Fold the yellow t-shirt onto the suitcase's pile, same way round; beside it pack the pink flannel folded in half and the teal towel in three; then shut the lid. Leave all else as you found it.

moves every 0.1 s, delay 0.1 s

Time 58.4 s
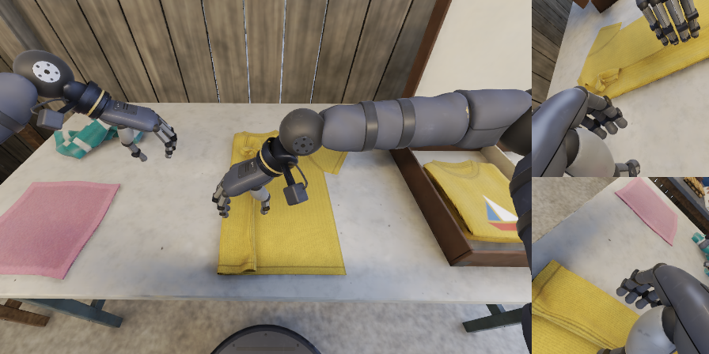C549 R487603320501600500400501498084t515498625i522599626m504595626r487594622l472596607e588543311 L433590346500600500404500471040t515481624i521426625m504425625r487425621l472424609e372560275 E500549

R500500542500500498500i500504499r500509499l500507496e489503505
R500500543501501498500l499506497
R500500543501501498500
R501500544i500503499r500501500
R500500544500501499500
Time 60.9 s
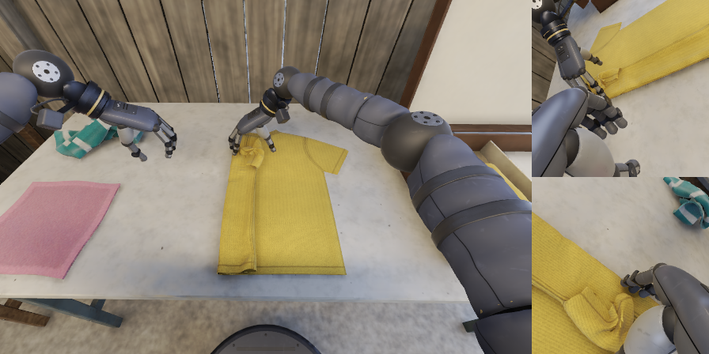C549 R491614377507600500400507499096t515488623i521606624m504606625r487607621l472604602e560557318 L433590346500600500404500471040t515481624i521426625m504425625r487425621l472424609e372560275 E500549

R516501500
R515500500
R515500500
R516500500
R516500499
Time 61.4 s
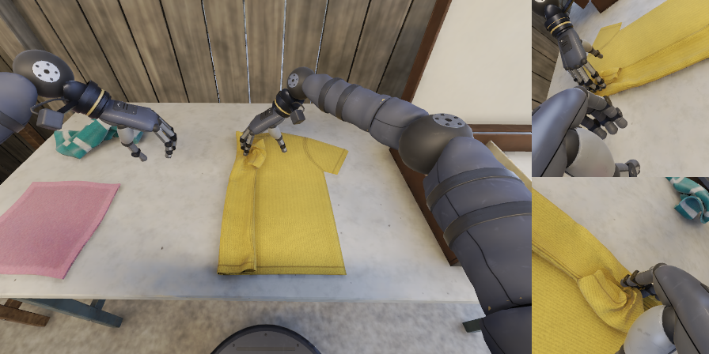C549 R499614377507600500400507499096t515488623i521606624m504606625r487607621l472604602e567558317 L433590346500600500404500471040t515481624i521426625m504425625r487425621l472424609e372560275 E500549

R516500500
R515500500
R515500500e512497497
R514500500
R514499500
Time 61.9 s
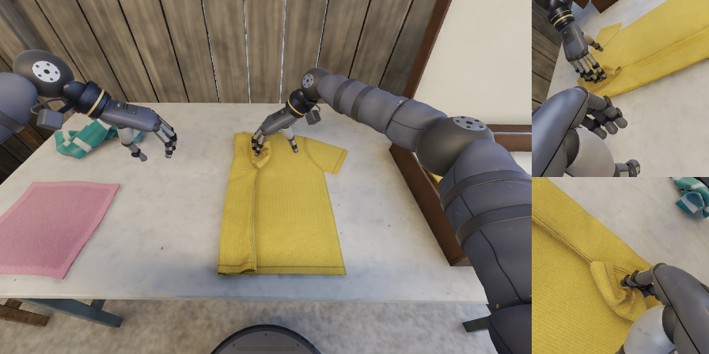C549 R508614377507600500400507499096t515488623i521606624m504606625r487607621l472604602e574558316 L433591346500600500404500471040t515481624i521426625m504425625r487425621l472424609e372560275 E500549

R513500500
R513500500
R512500500
R511500500
R509500500
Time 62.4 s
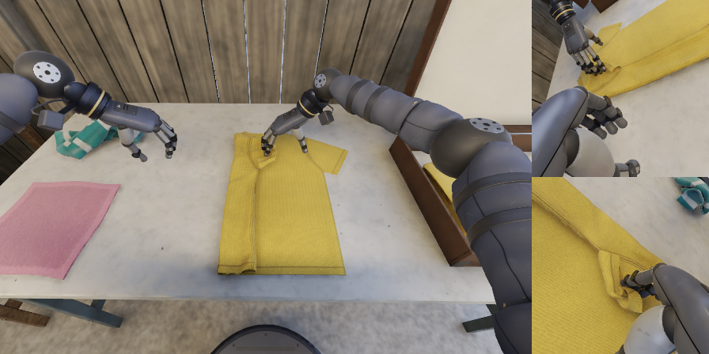C549 R514614377507600500400507499096t515488623i521606624m504606625r487607621l472604602e578558315 L433591346500600500404500471040t515481624i521426625m504425625r487425621l472424609e372560275 E500549

hold
R501500500
hold
hold
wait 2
R507500499
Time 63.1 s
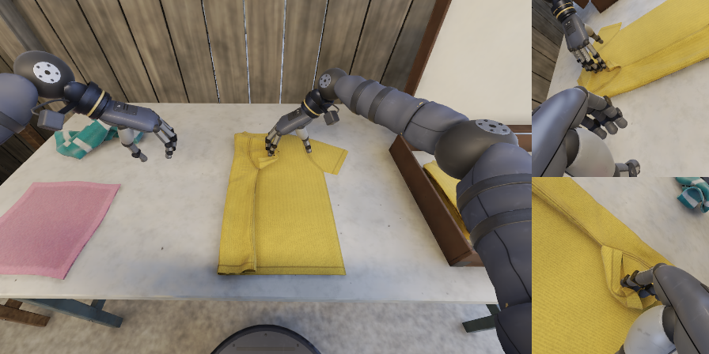C549 R516614377507600500400507499096t515488623i521606624m504606625r487607621l472604602e579558315 L433591346500600500404500471040t515481624i521426625m504425625r487425621l472424609e372560275 E500549

R513500498
R516500498
R515500497
R515500497e512495496
R514500498e511497495
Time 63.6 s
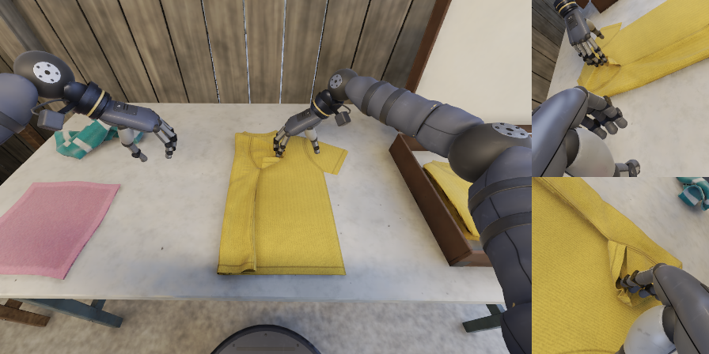C549 R525614376507600500400507499096t515488623i521606624m504606625r487607621l472604602e585557312 L433590346500600500404500471040t515481624i521426625m504425625r487425621l472424609e372560275 E500549

R515499498e511500495
R515501497e511499495
R515501498e509499497
R514500498
R509500499
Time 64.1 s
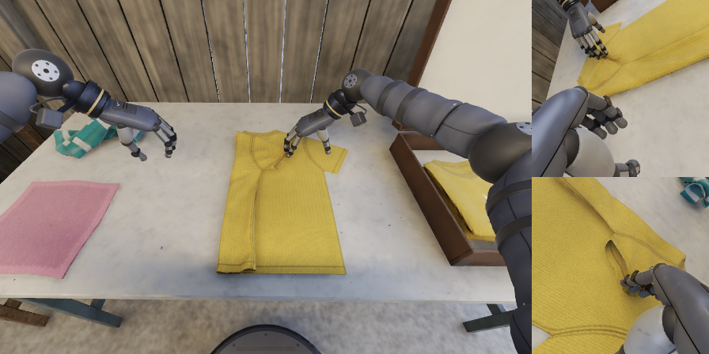C549 R532613375507600500400507499096t515488623i521606624m504606625r487607621l472604602e591556310 L433590346500600500404500471040t515481624i521426625m504425625r487425621l472424609e372560275 E500549

hold
R500500500
hold
Rt500509502i500496501m500496500r500495500l500497502 L502500498t500499500r500501500l501501500
R502497500t500517502i500488501m500488500r500488500l500491505 L510500491500501500500t500495500i500503500m500501500
R504495500500500501500t500516501i500488501r500488500 L519500483500502500500t500499500i501500500m500499500
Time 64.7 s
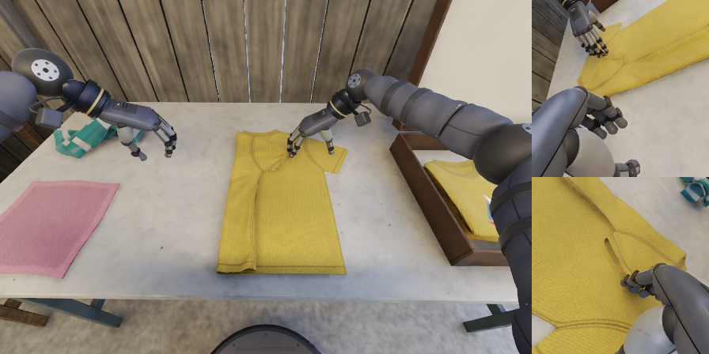C549 R533613374507600500400507499090t515495625i521600626m504602625r487601622l472601604e591556310 L435590345500600500404500471039t515479624i521426625m504426625r487426621l473424609e371560275 E500549

R506493500500500502500t500511500i500488500m500488500r500488500l500491504 L525500478500503500500t500495499i500503500m500502500
R506493501500500502500t500510500i500489500m500488500r500488500l500491503 L528501475500503500500t500502500i500499500m500501500
R506493501500500502500t500513500i500489500m500488500r500488500l500491502 L530502474500503500500
R506493501500500502500t500513500i500489500m500488500r500488500l500487501 L532502474500503500500i500499500e501498502
R507494501500500502500i500489500m500488500r500489500l500488500 L535502473500503500500
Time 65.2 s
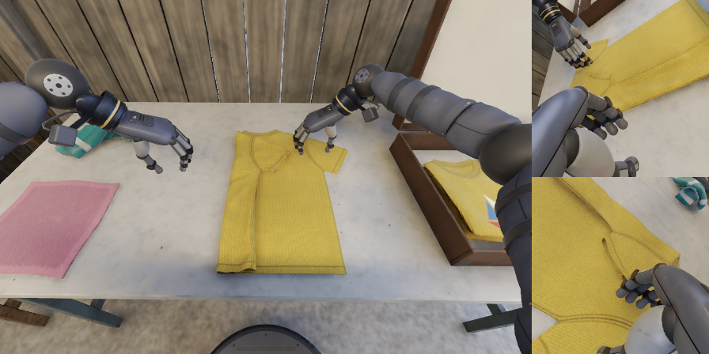C549 R536610375503600500400503499051t515516625i521581626m504582626r487582622l472585609e594556309 L450591332500600501403500477038t515479624i521427625m504427625r488426621l473424609e371560275 E500549

R509495501500500502500t500503500i500498500m500498500r500495500l500494500 L538502472500504500500
R510498501500500502500t501516497i500491499m500495499r500496500l500496500 L539503473499504500500
R509499501t500501500i500497500m500499500r500498500 L540503473499504499500
R509500501500500501500t501514497i500489498m500493499 L542504474500504499500
R510500501t499493501i500501500m500498500 L543505474500504500500
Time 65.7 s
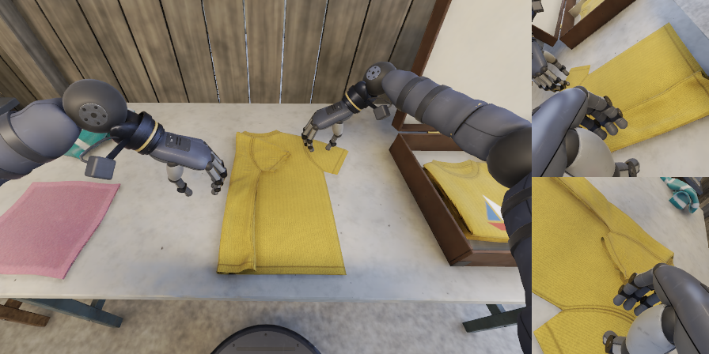C549 R541608376500600500400500499032t515526624i521571625m504574625r488574622l472576609e596557308 L472593317500600500401500484038t515480624i521427625m504427625r488426621l473424609e377562284 E500549

R511500501 L544505476500505500500e525501529
R511500501 L544505478500505500500
R510500501 L544506480500504500500
R510501502 L544507481500504499500
R511501502 L543507483500504499500
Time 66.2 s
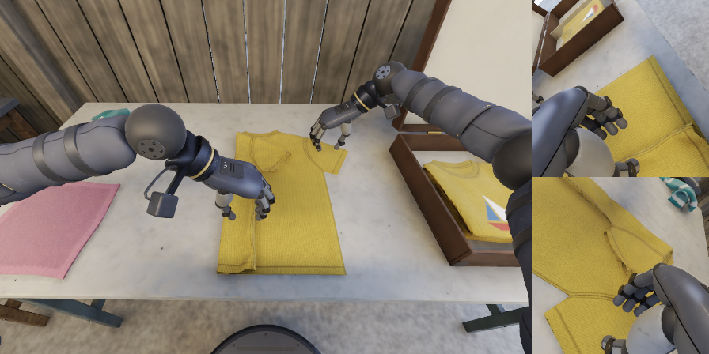C549 R546609376500600500400500499038t514520624i521573625m504573625r488574622l472576609e597557307 L496596305500600500400500492038t515480624i521427625m504427625r488426621l473424609e394564300 E500549

R511501501 L542507485500504500500
R511500501 L541508487500503500500
R511500502 L540510489
R510501502 L538513490500501499500
R509501501 L536515491
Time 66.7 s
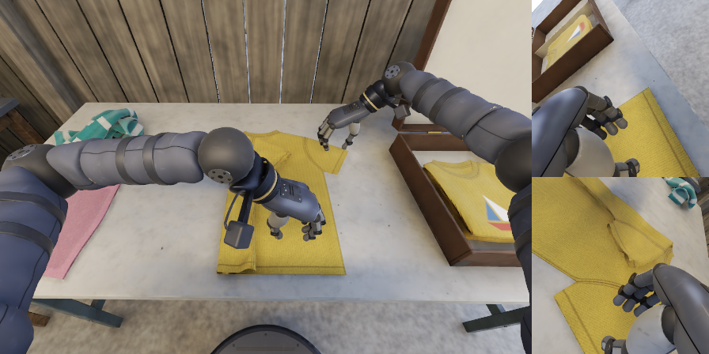C549 R552609377500600500400500499038t514520624i521573625m504573625r488574622l472576609e598558306 L518601298500600500400500497038t515480624i521427625m504427625r488426621l473424609e417568311 E500549

R509501501 L534516493500501500500e534507508
R509501501 L532516494501502500500e532506506
R508501501 L529515495e527507504
R507501501 L524513496
L514507498
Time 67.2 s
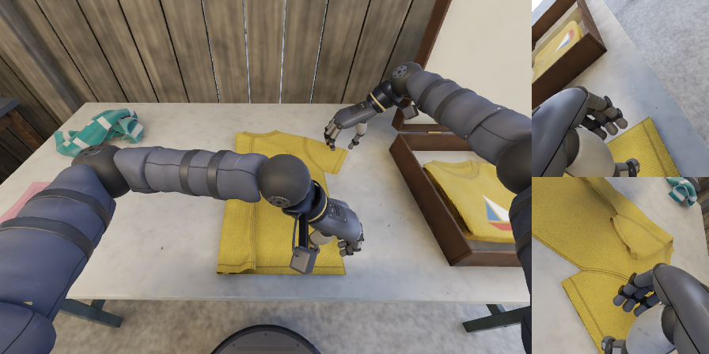C549 R556610378500600500400500499038t514520624i521573625m504573625r488574622l472576609e599558306 L534609296500600500400500499038t515480624i521427625m504427625r487426621l473424609e434572314 E500549

R501500500
L500500500
hold
R500501500 L500501500
R500503502 L499503499
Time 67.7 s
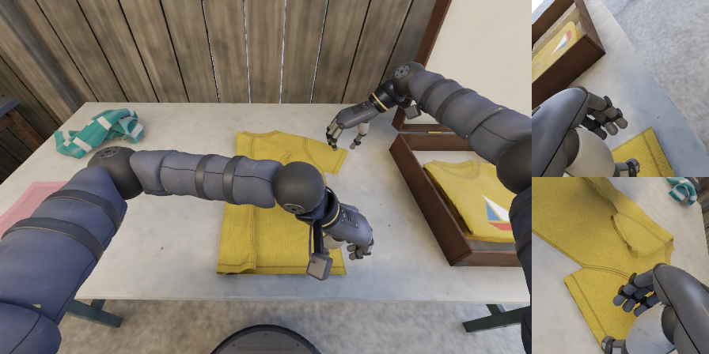C549 R557610378500600500400500499038t514520624i521573625m504573625r488574622l472576609e599558306 L536610295500600501400500499038t515480624i521427625m504427625r488426621l473424609e435572314 E500549

R499506504 L499505497499501500500
R499508504 L499508496
R500510503 L499510498
R500510501 L500510499
R500510500 L500510499
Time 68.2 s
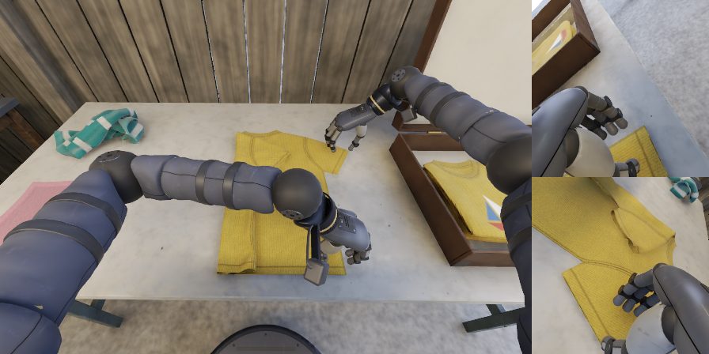C549 R557614379500600500400500499038t514520624i521573625m504573625r488574622l472576609e596560307 L536614294500600500400500500038t515480624i521427625m504427625r487426621l473424609e434575314 E500549

R500509500 L500509500
R500508500e499501500 L500508500
R500505500e500497500
Rt501500500e500499500
Rm499501501
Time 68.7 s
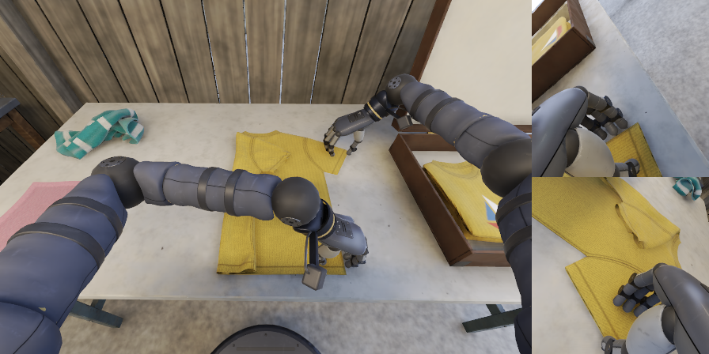C549 R557617380500600500400500499037t514520624i521573625m504573625r488574622l472576609e596561308 L536617294500600500400500500038t514480624i521427625m504427625r488426621l473424609e434577314 E500549

hold
Rt500504500i500497501m500497501r500496500l500496500 Lt501496500i500504500m500504500r500504500l500505500
R499503500t500505500i500496500m500495500r500495500l500495500 L499503501i500505500m500505500
R498503500t500505500i500495500r500495500l501495500 L498503501t501496500i500505500r500504500l500505500
R498503500t500504500i500494500m500495500r500495500l501495500 L498502500t500496500i500505500m500505500r500504500l500505500
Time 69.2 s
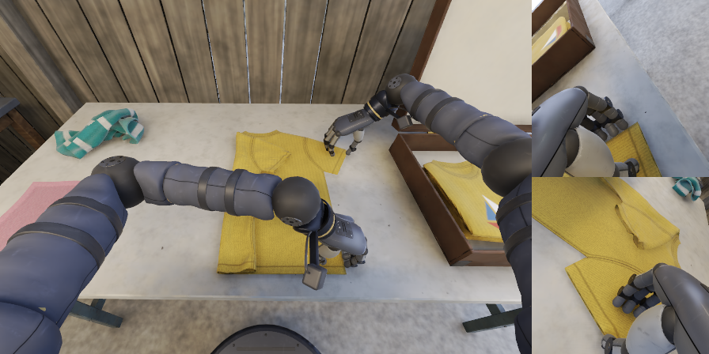C549 R556617380499600500400499499031t515524624i521570625m504570625r488570622l472572609e596561308 L536617294500600500400500500033t515478624i521431625m504431625r488429621l473429609e434577313 E500549

R499503501t500504500m500495500r500495500l500495500 L498503500t500496500i500505500m500505500r500504500l500505500
R499503500t500504500i500495500r500495500l500495500 L498503500i500505500m500505500r500504500l500505500
R499503500t500504500i500494500m500495500r500495500l500495500 L497502501t501496500i500505500m500505500r500504500l500504500
R499503500t500505500i500494500m500495500r500495500l500495500 L497503501t501496500i500505500m500505500r500504500l500504500
R498503500i500494500m500495500r500495500l500495500 L497503501t501496500i500505500m500505500r500504500l500504500
